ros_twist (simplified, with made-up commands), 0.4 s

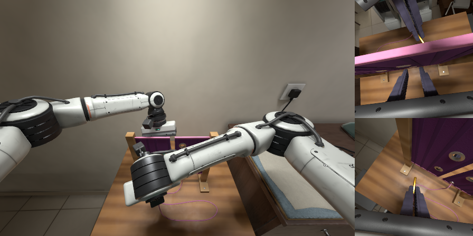R 349 80 931, 32 14 -94, 38 -92 0, 5. L 461 52 937, -34 -13 -93, 0 99 -14, 32. Base. Head 0 35. Camera 158 0 1375, 82 0 -58, 0 -100 0

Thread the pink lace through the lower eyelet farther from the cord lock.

right_twist: {linear: {x: 0.066, y: -0.061, z: 0.034}, angular: {x: 0.00, y: 0.01, z: -0.83}}
right_gripper: {position: 0.000}
left_twist: {linear: {x: 0.000, y: 0.000, z: 0.000}, angular: {x: 0.00, y: 0.00, z: 0.00}}
left_gripper: {position: 0.032}
cmd_vel: {linear: {x: 0.000, y: 0.000}, angular: {z: 0.000}}
head: {pan: 0.00, tilt: 0.00}
